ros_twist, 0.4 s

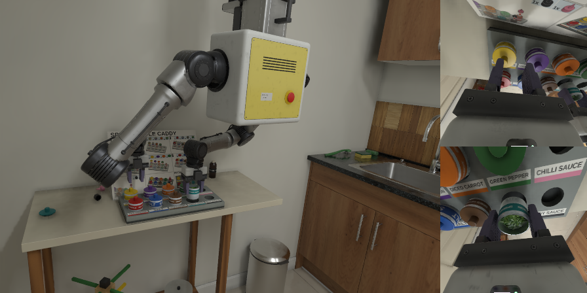R 214 97 75, 0 0 -100, -16 -99 0, 51. L 348 292 110, 0 0 -100, -17 -99 0, 36. Base. Camera -695 699 537, 76 -61 -24, -61 -79 8

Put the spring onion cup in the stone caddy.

right_twist: {linear: {x: 0.000, y: 0.000, z: 0.000}, angular: {x: 0.00, y: 0.00, z: 0.00}}
right_gripper: {position: 0.048}
left_twist: {linear: {x: 0.051, y: 0.232, z: 0.000}, angular: {x: 0.00, y: 0.00, z: 0.00}}
left_gripper: {position: 0.036}
cmd_vel: {linear: {x: 0.000, y: 0.000}, angular: {z: 0.000}}
